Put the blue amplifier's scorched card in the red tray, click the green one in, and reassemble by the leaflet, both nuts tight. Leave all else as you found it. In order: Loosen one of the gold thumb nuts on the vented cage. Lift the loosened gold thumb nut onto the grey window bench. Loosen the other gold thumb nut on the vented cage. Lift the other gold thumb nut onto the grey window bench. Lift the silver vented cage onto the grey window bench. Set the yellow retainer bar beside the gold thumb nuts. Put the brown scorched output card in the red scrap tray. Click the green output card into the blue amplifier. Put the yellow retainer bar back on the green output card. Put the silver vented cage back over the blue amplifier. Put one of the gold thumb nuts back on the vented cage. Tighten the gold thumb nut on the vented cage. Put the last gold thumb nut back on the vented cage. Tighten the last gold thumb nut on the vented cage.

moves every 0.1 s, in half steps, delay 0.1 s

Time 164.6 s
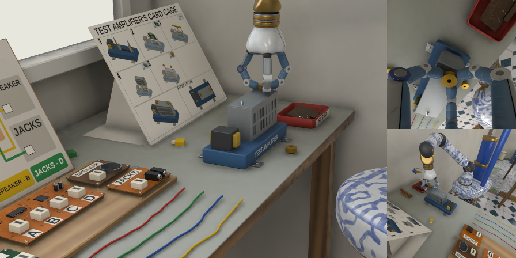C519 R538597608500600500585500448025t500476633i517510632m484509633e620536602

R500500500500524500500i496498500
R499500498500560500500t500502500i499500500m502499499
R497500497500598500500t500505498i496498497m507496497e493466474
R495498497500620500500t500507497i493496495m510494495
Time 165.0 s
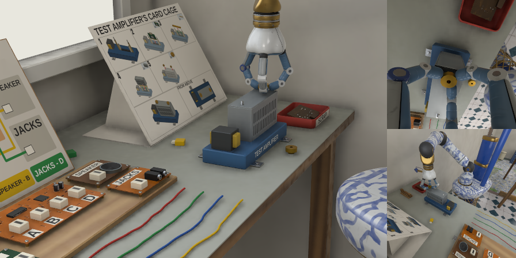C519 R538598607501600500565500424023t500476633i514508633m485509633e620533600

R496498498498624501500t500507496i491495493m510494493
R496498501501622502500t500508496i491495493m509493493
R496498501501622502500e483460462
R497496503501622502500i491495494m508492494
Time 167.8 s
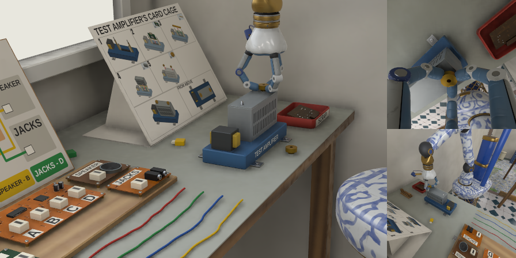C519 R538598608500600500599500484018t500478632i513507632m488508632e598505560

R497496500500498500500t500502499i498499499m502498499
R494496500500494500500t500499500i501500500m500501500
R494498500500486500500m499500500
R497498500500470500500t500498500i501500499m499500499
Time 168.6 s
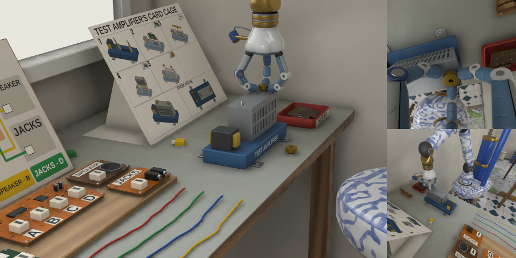C519 R538597608501600500592500540029t500474632i518510632m483511632e599506562

R501498502500376500500i502502500m496501500e514504517
R500500500499378498500m499500500
R498500501499376498500m501500501
R498500501500376500500
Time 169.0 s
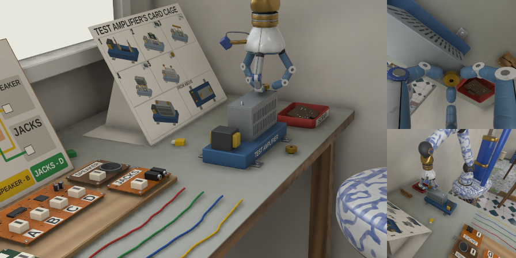C519 R538597608501600500526500597034t500475632i522512632m478512632e601507566

R500498500498378501500e520510523
R500500500499376498500
R498500501499376498500
R499500498499378498500e519512531
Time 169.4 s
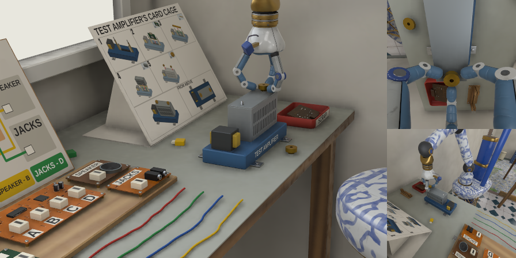C519 R537597608500600500441500580034t500475632i522513632m479513633e604508570

R499498498500376500500
R500500500500378500500
R499500498499378498500e524524537
R502500499499376498500
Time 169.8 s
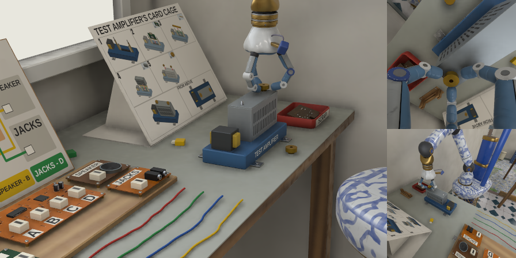C519 R537597608500600500400500505034t500475632i522513632m479513633e608511576

R502500499500376500500
R500500497500376500500e522532544
R500500500499378498500
R501500502499378498500
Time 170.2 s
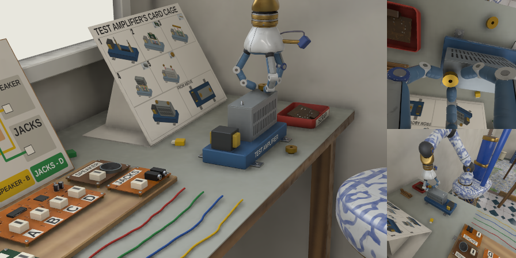C519 R537597608500600500426500432034t500475632i522513632m479513633e614517584

R502500499500378500500e518540542
R502500499500376500500
R501500502502376499500
R500500500502378499500e511548541
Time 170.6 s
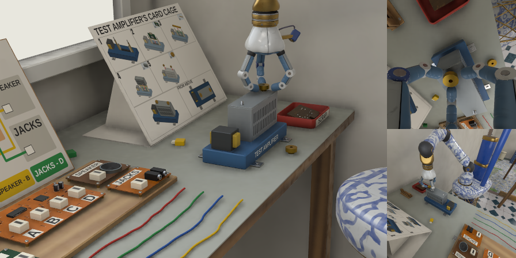C519 R538597608500600499517499402034t500475632i522513632m479513633e618525594

R502500499500376500500
R501500502499384498500
R501500502499428498500
R500500500500474500500
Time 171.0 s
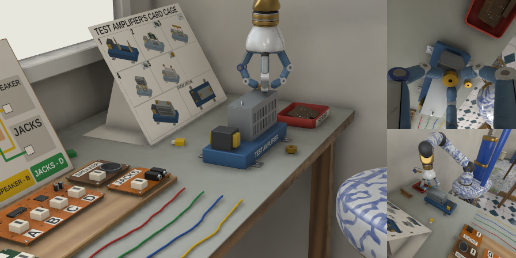C519 R538597608500600500585499447034t500475632i522513632m479513633e619535601

hold
hold
R502500499t500502500i498499500m502498500
R505500496500504500500t500505500i496498500m504497500
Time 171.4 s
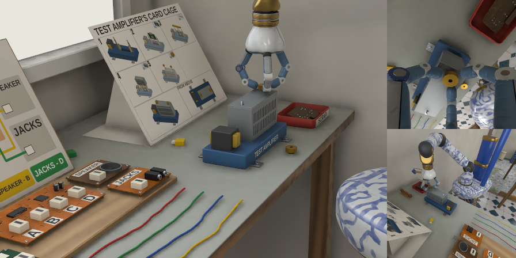C519 R538597608500600500587500451034t500475632i522513632m479513633e619536602

R503500497500506500500m504497500
Rt500499500i496498500m505498500
R502500499500504500500i496498501m505498500
R502500499500506500500i496497501m505498500
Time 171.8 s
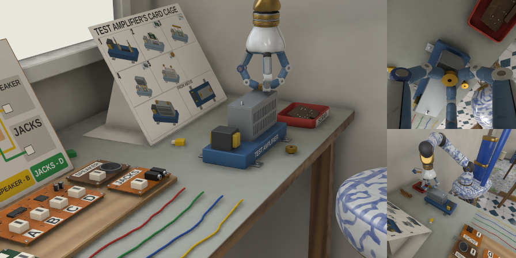C519 R538597608500600500586500449026t500477633i517510632m483510633e620536602

R502500499500512500500i496497500m505497500
R500500500500522500500i495497500m500500499
R499500498500560500500t500503499i498499498m502498498e495480485
R496500498500600500500t500506497i494497495m506496495
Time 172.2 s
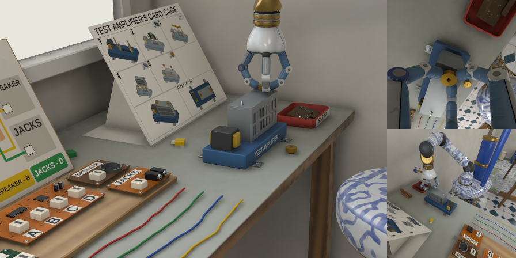C519 R538597607500600500578500437023t500476633i514508634m485509633e620534601

R495498497500618500500t500508496i491495493m510494493
R496498498500624500500t500508496i490494493m511493493e487456464
R494498500501624502500
R496498501501624502500m509493494
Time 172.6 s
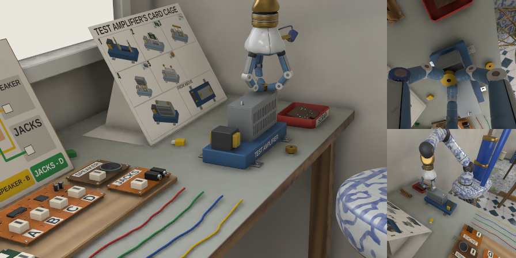C519 R538597607501600500504500400018t500478632i513507632m488509632e618526594

R497498503500622500500m508493494
R497498503500622500500i491495494e479466460
R497498503501624502500
R498498504501622502500
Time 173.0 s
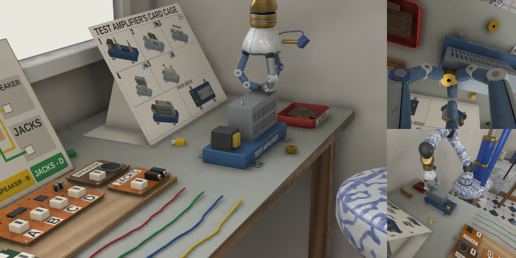C519 R537597607501600500432500427018t500478632i513507632m488509632e613518585

R500498506500624500500e477476464
R500498506498624501500
R501498504501622502500
R503498503501622502500
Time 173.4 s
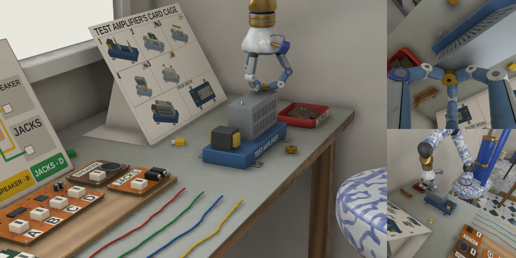C519 R536597608500600499402501518018t500478632i513507632m488508632e608512578

R503498503501622502500e484486472
R505498503500624500500
R504498502500624500500
R506498500501622502500
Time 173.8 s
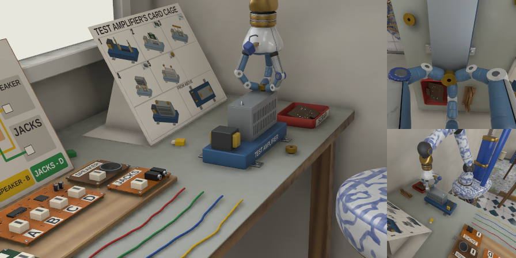C519 R537597609501600499452501588018t500478632i513507632m488508632e604509571

R506498500501624502500
R506498498500624500500e490492482
R506498498500624500500
R505498496501624502500
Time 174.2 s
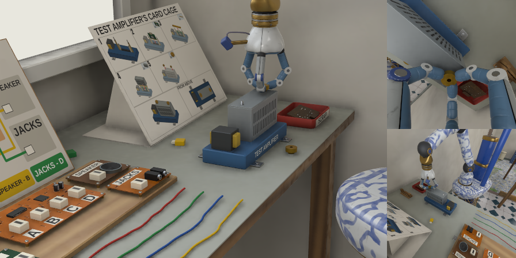C519 R538597609500600499538501592018t500478632i513507632m488508632e601507566

R503498495503624500500
R503498495500622500500
R502498496500622500500
R500498494500614500500e495498488
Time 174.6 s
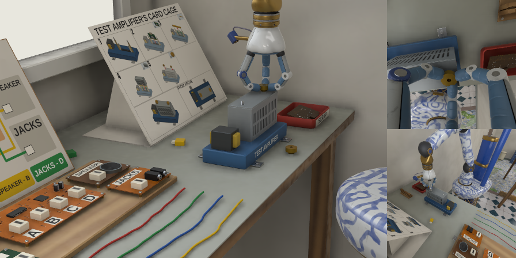C519 R538598608500600499596500528018t500478632i513507632m488508632e599506562

R500498497502574499500
hold
R499498498500504500500i493497496m506493495
Rt500505497i494498497m504494496
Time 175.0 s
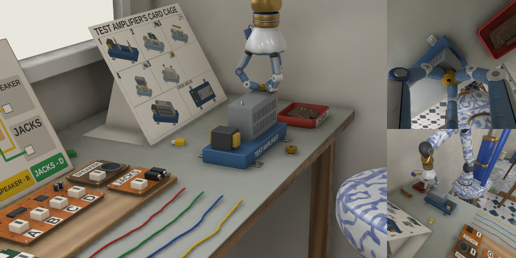C519 R538598608501600500599499484018t500478632i513507632m488508632e598505561

hold
R502498499
Rt500506497i494497496m506494495
R499498498t500503498i497498498m503497497
R496498501500498500500t500501500i499500500m501500500
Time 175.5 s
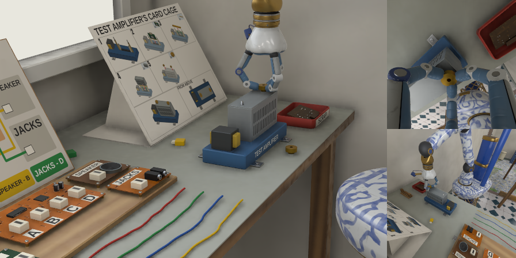C519 R538597608500600500599500484019t500478632i513508632m488508632e598505561

R494498502500490500500t500499500i501501500m499501500
R496498501500480500500t500498500i501501500m499500500
R497500503500454500500t500497499i502500499m498500499
R498500501500414500500t500497500i502500499m498500499
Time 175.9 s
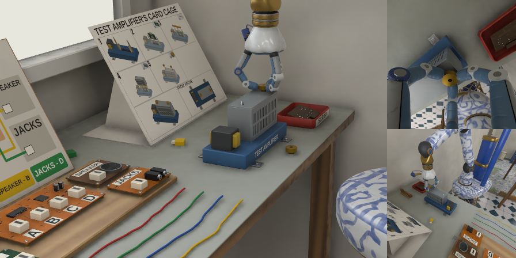C519 R538597608501600499600499491022t500477632i514510633m486510633e597506561

R498500501500388500500t500497500i507502499m493503499
R500498503500378500500t500500501i507502500m493503500e514502517
R500498503500376500500m493503500
R500500503500378500500i502501500m498501500
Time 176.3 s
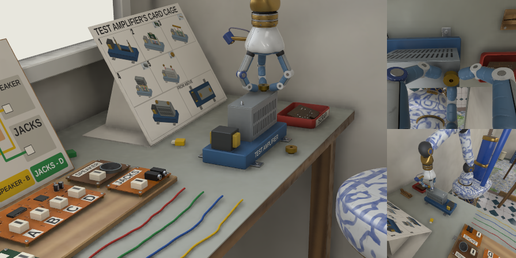C519 R538597608500600500586500550030t500474632i518511632m482511632e599506563

R499502498499376498500
R500500500499376498500i499500500m501499500e515508521
R500498500500378500500
R500500500500376500500
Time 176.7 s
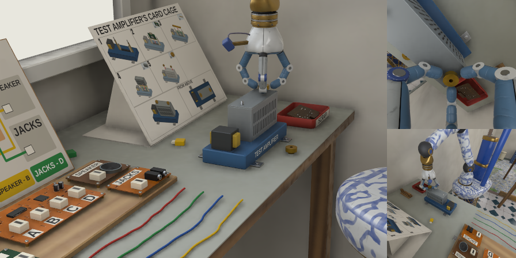C519 R537597608501600500504500600034t500475633i522512632m478513632e602507567

R499500498499376498500e518512527
R498500501499376498500
R498500501499378498500
R499500498499376498500e522516534
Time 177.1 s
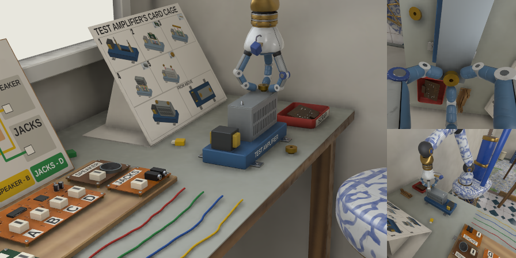C519 R537597608500600500432500573034t500475633i521512633m478512632e606509572

R500500497499378498500
R502500499500380500500
R500500497500378500500e525526539
R500500500499378498500
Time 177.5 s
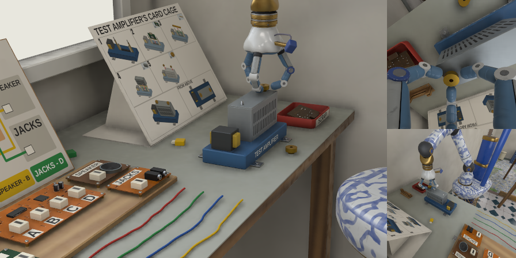C519 R537597608500600500402500482033t500475633i521512633m478512632e610513578

R501500502499376498500
R502500499500376500500e522536544
R502500499500376500500
R500500500500376500500
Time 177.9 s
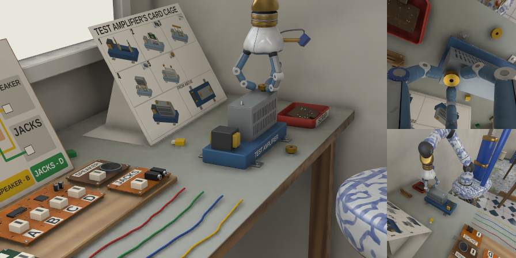C519 R537597608500600500443500418033t500475633i521512633m478512632e615519588

R500500500499378498500e514546544
R502500499500378497500
R501500502500378500500
R500500500500376500500e509548538
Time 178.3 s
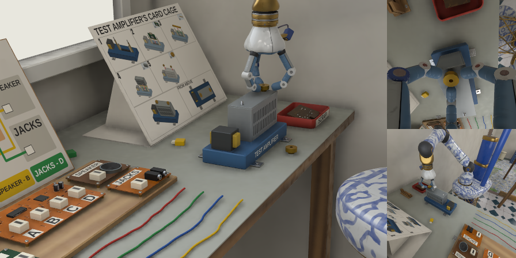C519 R538597608501600500539499408033t500475633i521512633m478512632e618529597

R501500502500404500500
R500502500500452500500
hold
hold
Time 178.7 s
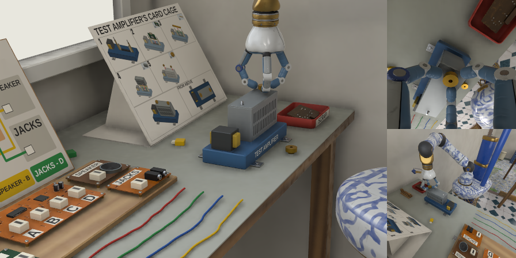C519 R538597608500600500587500451033t500475633i521512633m478512632e619536602

hold
R504498499500502500500t500505500i496497500m504498500
R506498498500504500500
R506500498500504500500i496497500m504498500
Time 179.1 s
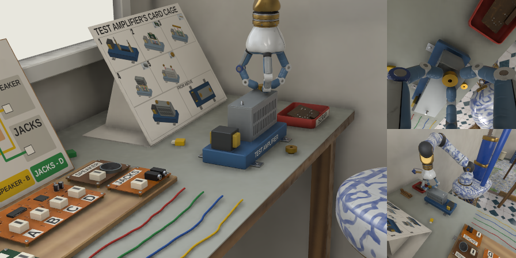C519 R538597608500600500587500451030t500477633i520511633m480511632e620536602

R502500499500504500500t500499500i495498500m504498500
R502500499500506500500i495498500m504498500
R500500497500506500500t500499499i495498500m504498500
R500500497500510500500i495497500m499500500
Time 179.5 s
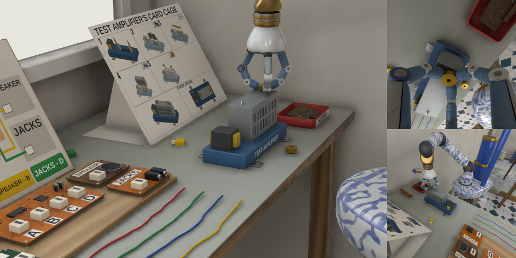C519 R539597608500600500585500448024t500476633i515509633m483509633e620535602

R499500498500522500500t500502499i499499499m501500499
R499500498500562500500t500507497i493496495m507496496
R497500497500600500500t500511495i489494491m512493492e492464472
R495500497500618500500t500511494i487493489m513491490
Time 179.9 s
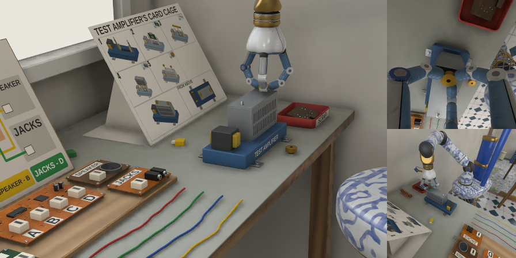C519 R538597608500600500565500424020t500478632i513507632m486509632e620532600

R494498500500624500500t500511494i486493489m513491490
R494498500501622502500t500512493i485492488m513490489
R496498501501624502500e483460459
R494496502500624500500t500511494m512489490
